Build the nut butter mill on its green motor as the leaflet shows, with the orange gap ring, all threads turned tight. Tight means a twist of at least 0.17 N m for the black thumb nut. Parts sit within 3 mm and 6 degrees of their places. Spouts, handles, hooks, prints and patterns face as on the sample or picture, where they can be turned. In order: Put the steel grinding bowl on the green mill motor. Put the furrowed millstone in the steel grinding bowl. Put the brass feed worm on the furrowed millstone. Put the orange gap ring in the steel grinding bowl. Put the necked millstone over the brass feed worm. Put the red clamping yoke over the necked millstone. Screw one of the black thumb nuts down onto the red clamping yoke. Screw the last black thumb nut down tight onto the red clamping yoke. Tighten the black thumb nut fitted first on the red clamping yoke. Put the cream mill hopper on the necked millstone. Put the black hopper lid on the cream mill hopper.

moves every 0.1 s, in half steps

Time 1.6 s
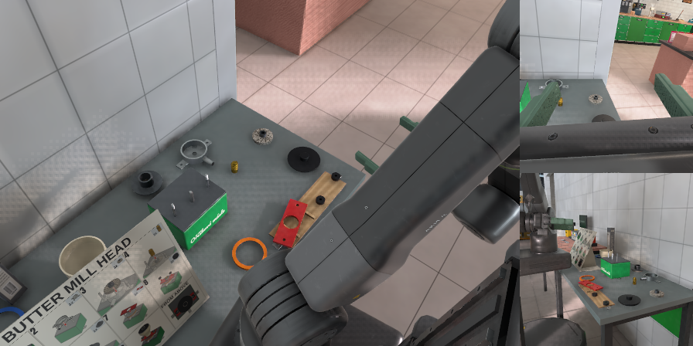C551 R565635388442507581578476558110e571541329

R498500499
B498498500
B493493500
R498498499 B486485500
B479478500
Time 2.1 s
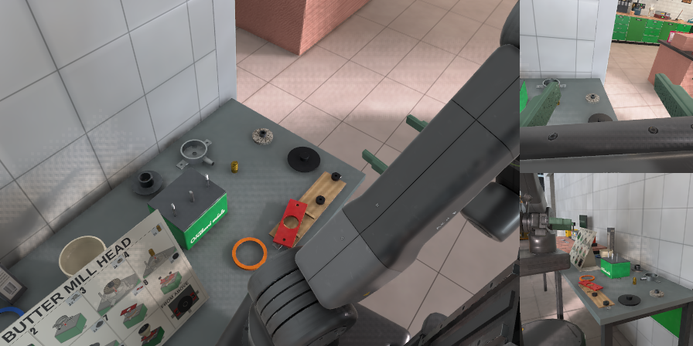C551 R570635389442507581578476558110e575541330

B472471500
B466465500
B462460500
B458456501
B455453501
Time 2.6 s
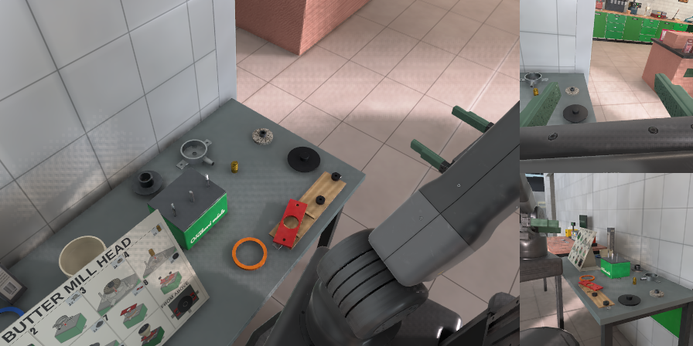C551 R598635397441507581578476558110e600541338

R498500499 B453451500
B452450500
B452450500
B453452500
B456455500
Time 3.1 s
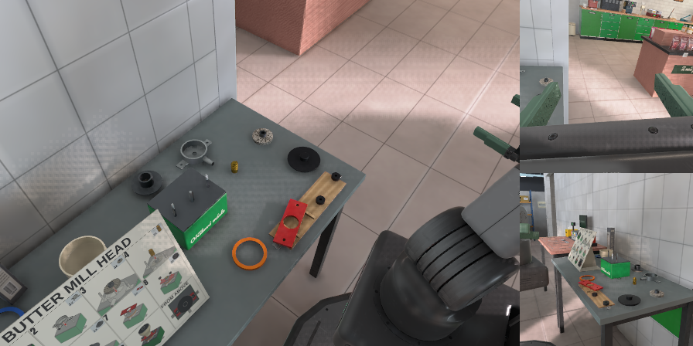C551 R633635407441507581578477558110e635541348

B459458501
B464462501
B469467500
B475474500
B481481500
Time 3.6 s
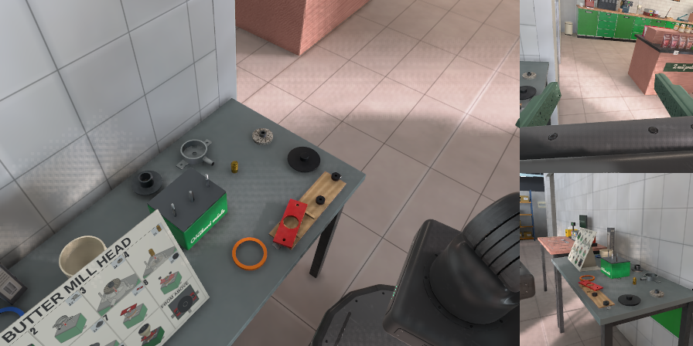C551 R656635414441507581578477559110e660541355

B488488500
hold
hold
hold
hold
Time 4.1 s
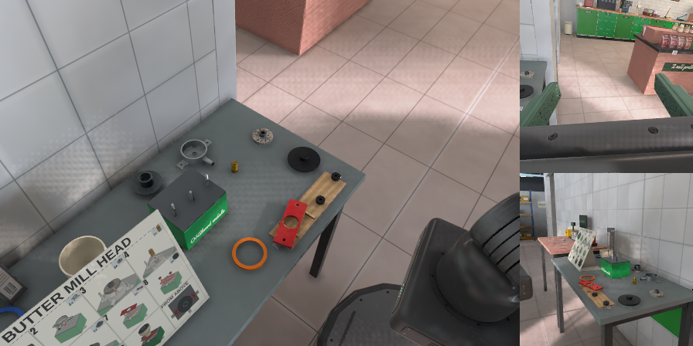C551 R659635415441507581578476558110e664541356

hold
hold
hold
R476504503498496499486
R451512507496494499500
R422522512492490497500
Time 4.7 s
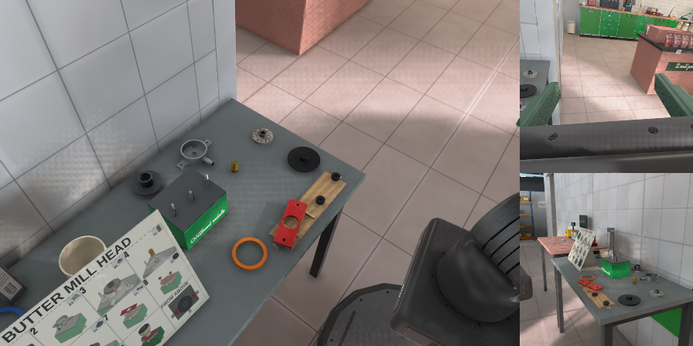C551 R654636416440508579576477560110e663541358

R403530514491486497500
R392536515491484495500
R390538514491484495500
R390536514491484495500
R390536514491484495500
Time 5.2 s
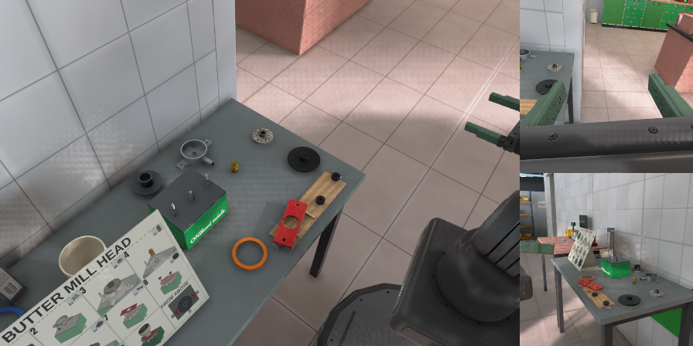C551 R627645420430517569566480572096e656542371

R390536514491484495500
R390536514489484494500
R391536517489484494500
R391536517491482495500
R392536515492482493500
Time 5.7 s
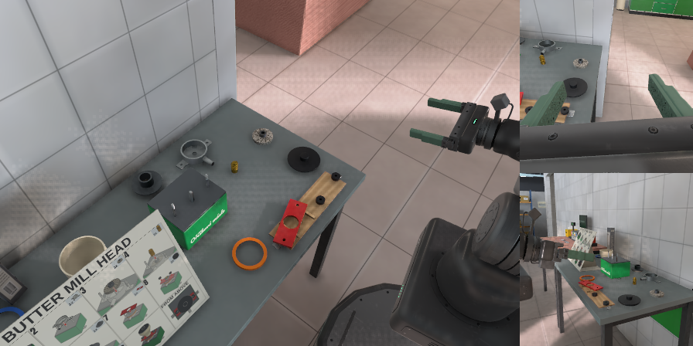C551 R598655424421526556554484583096e643546388

R392536515492484493500
R392536515492484493500
R392538515494484494500
R392536515494484494500
R392536515492484493500
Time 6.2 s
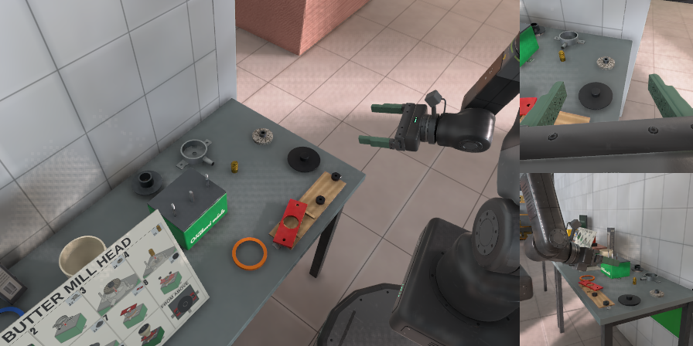C551 R569665428416534542540487591096e621551401

R394534516492484491500
R394536516494482492500
R394536516494482492500
R394536516494484492500
R396534514494484492500
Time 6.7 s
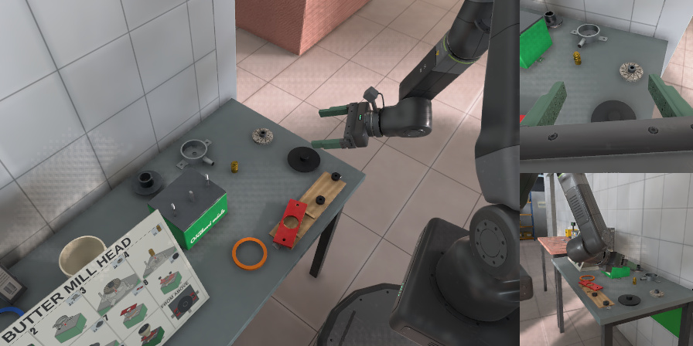C551 R540675433413543526524491597096e597556406

R396536514494484492500
R396534514495484490500
R397534512495482490500
R397534512497482491500
R396536514497484491500
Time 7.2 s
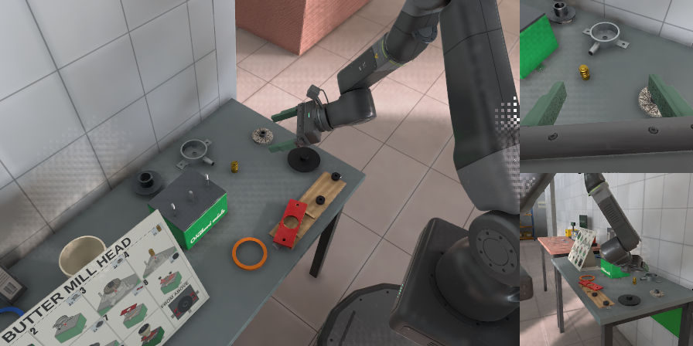C551 R512685437415551509507495600096e575565407

R396534514497484491500
R398534515497484491500
R399534513497484491500
R399534513497482491500
R401532514499482491500
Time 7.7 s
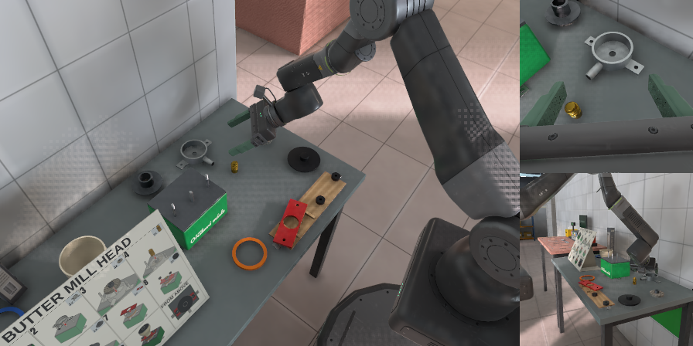C551 R484695441419559493491498600096e556578406

R408530512499486491500
R428524508501490492500
R452516505499492496500
R478506503501496498500
R496502501
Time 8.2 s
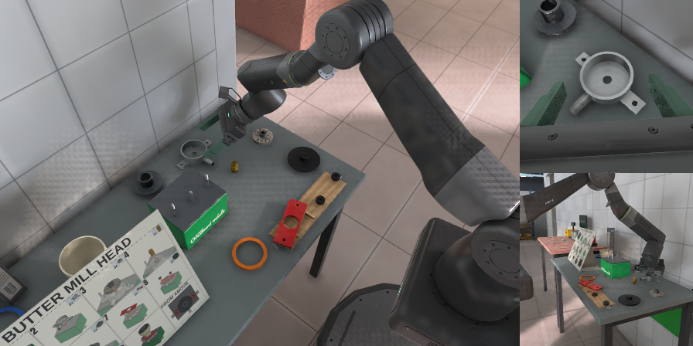C551 R468701444424563485481500598096e545589405

hold
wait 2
R501498498
hold
R501496498
R501496496
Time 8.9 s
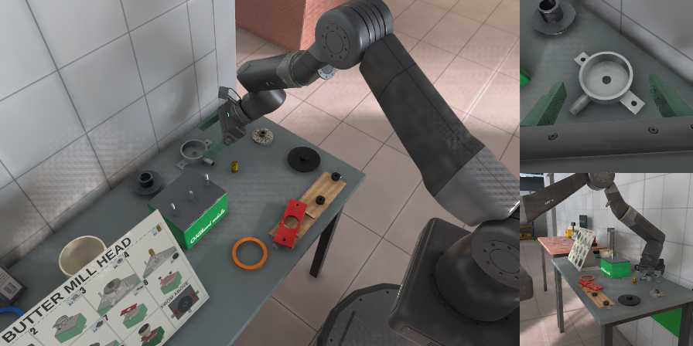C551 R468701444424563486481500598096e545589405

hold
hold
hold
R489510496
R475522494
R469530492
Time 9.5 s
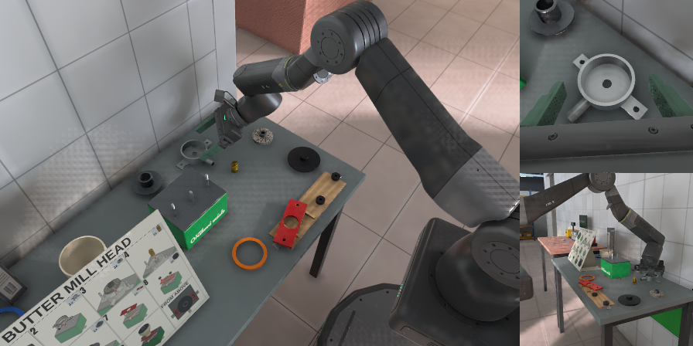C551 R464704443424563486481500598096e544591404

R471528493
R477520494
R485516495
R492506497
hold
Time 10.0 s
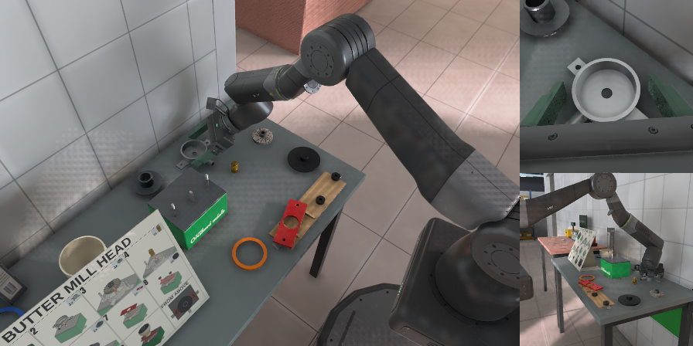C551 R460709442424563486481500598096e540597404

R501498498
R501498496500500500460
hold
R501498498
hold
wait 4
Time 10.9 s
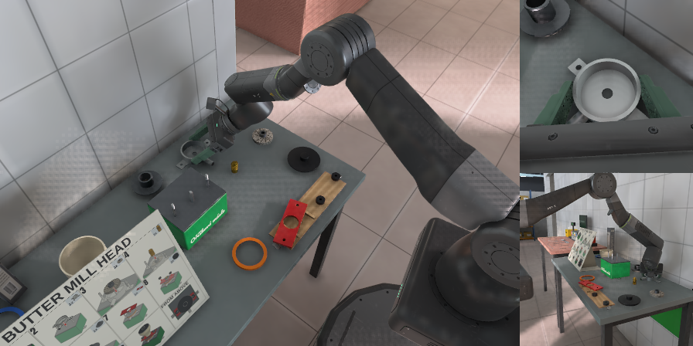C551 R460709442424563486481500598075e540597404

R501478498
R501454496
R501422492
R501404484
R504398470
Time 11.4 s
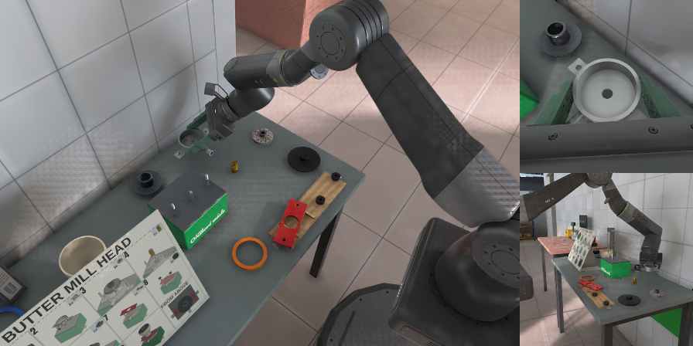C551 R460693439424563486481500598075e542586400

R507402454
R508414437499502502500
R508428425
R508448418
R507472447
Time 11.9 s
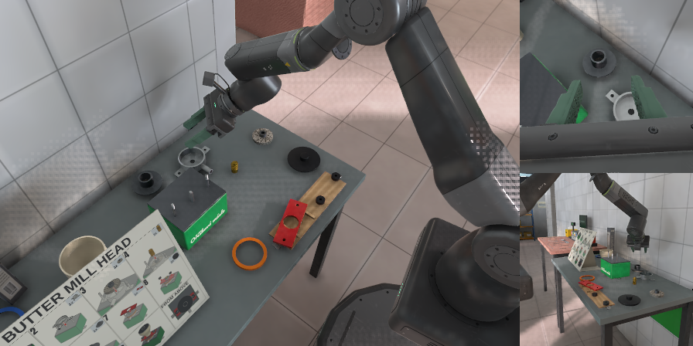C551 R462674422423563487483500598056e547565387

R502492480
hold
R502500501500500500540
R505510510
R510526522
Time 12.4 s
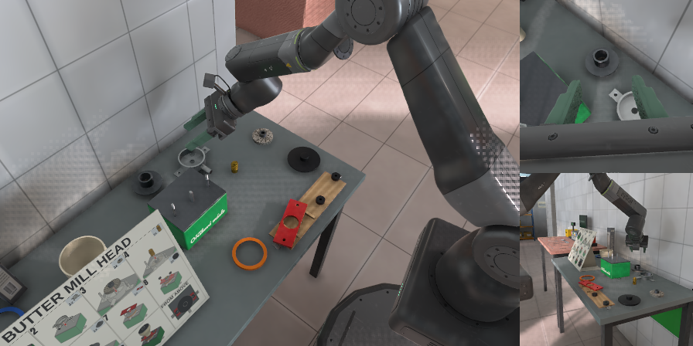C551 R462676423423563487483500598069e547564386

R515550539
R520568553
R519580552
R515584543
R511572525
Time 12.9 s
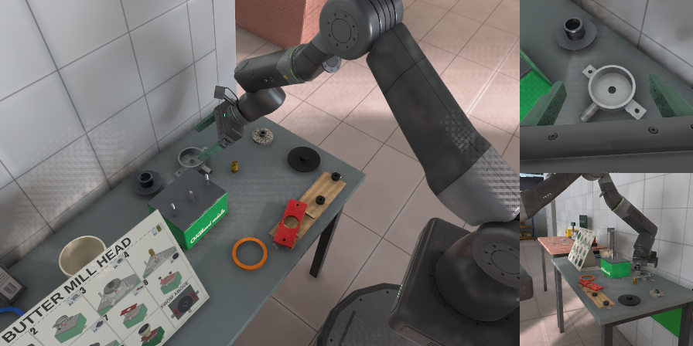C551 R466695435423563486482500598096e545579398

R507554511
R502528501
hold
R501498498
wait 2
R488512498
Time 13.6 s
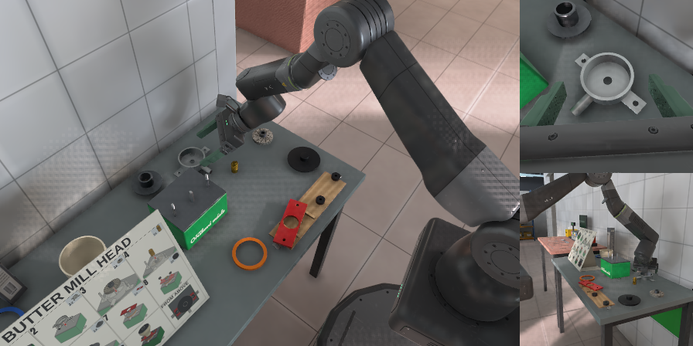C551 R467701436423563486483500598096e544585401

R478524497
R471530493
R473528491
R477522492
R484516497500502500500
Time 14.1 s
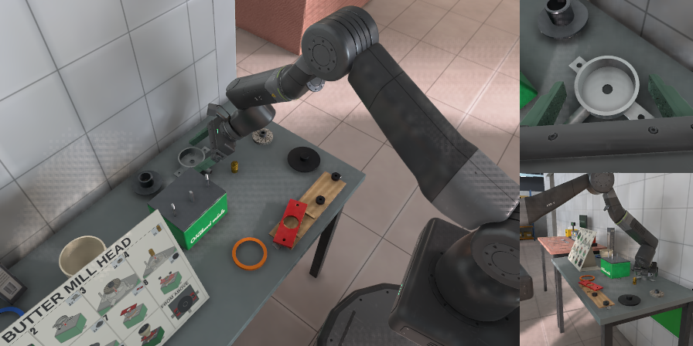C551 R460708435423563486483500598096e539593401

R492506497
hold
R501498498
R501498498500500500460
hold
hold
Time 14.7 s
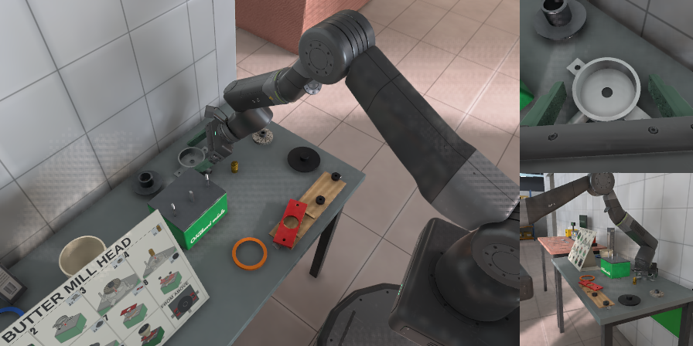C551 R459709434423563487483500599092e538594401

hold
hold
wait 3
R500474500
R501448498
R500414494
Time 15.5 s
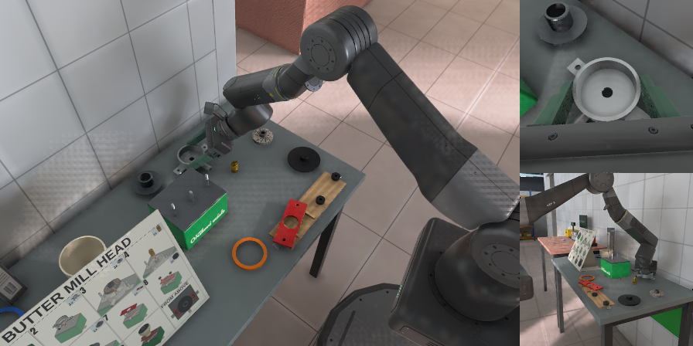C551 R459705435424563487483500599074e539590400

R502396486
R504388474
R508394456500502500500
R511408436
R512422418
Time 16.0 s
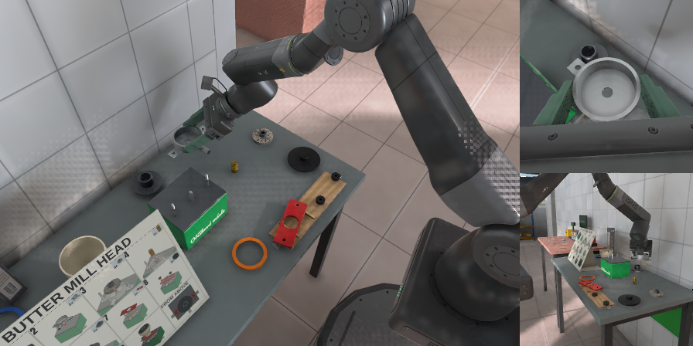C551 R461679426424563488484500599074e545568388

R514440406499502502500
R515454397
R517464392500502500500
R517470392
R517484396
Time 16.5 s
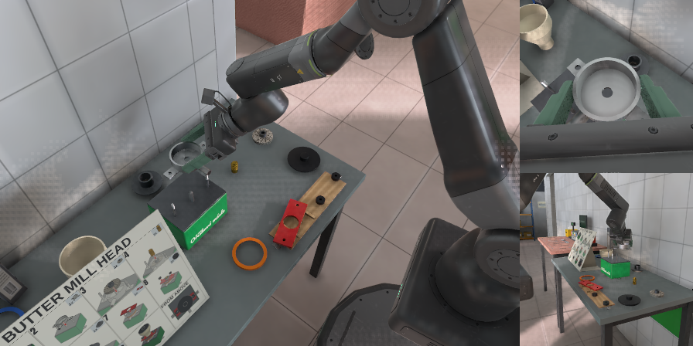C551 R464667399423563490486500599074e551551371

R515502408500502500500
R511522441
R506532475
R503524497
hold
